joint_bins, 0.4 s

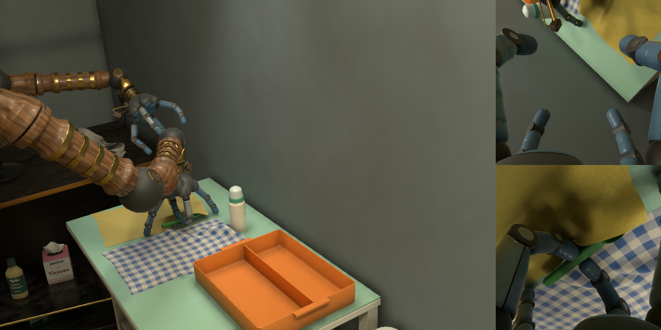R joints 6 41 -72 74 39 -90 150, 616 117 16, -1 0 -100, 0 -100 0, 10, tips 0 -14 162, 122 0 174, 0 15 162, -122 0 174. L joints 78 64 -94 89 111 -62 -26, 690 364 228, 26 -73 -64, -82 18 -54, 139, tips 0 79 179, 79 0 179, 0 -79 179, -79 0 179. Torso joints 486. Base. Camera 31 -1411 900, 44 80 -40, 86 -51 -7

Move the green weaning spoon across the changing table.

133 134 129 147 133 110 137 0 128 128 128 128 128 128 128 128 128 128 128 128 128 128 128 128 128 128 128 182 128 128 128 128 128 128 128 128 128 128 128 128 127 128 128 128
